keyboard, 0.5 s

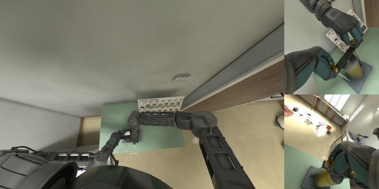R -43 784 -35, -2 100 -2, -8 -2 -100, 23, tips 14 27 124, 24 65 125, 6 64 124, -10 40 62. L -172 785 -48, 0 100 1, -31 0 -95, 23, tips 16 -28 124, 24 -66 125, 6 -66 125, -10 -40 63. Base. Head 14 69. Camera 1847, 0 93 36, 100 0 0

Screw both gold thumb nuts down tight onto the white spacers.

R> d1 r1 s1 k1 e50 l1 x15 thumb 3 3 -1 index 0 -2 0 middle 0 -4 -1 ring 0 1 -4 L> a2 f1 w1 e51 x15 thumb -1 2 1 index 0 -2 1 middle -1 -2 1 ring 0 -1 -4
